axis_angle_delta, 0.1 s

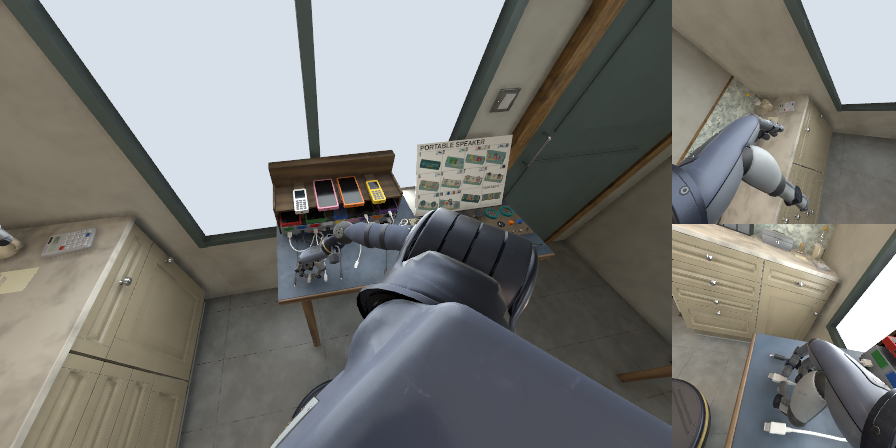R 403 -306 16, -14 31 -94, 87 49 4, 1, tips 18 35 106, 19 57 108, 6 45 63, -10 41 56, -21 41 51. L 608 60 520, 0 0 -100, -100 0 0, 96, tips 15 12 123, 21 -106 124, 4 -106 125, -13 -107 122, -28 -104 102. Base. Head -53 50. Camera 98 -62 757, 39 -51 -76, -79 -61 0

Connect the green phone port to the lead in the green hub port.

right position: 0.0 0.0 1.2; rotation: -0.01 0.02 -1.00 12.5; gripper: 0.0; thumb: 0.0 0.5 -0.2; index: 0.1 -0.6 -0.3; middle: 0.0 0.0 0.0; ring: -0.1 0.2 -0.1; little: 0.0 0.1 -0.1
left position: -0.1 0.0 0.0
base: 0.0 0.0 0.0
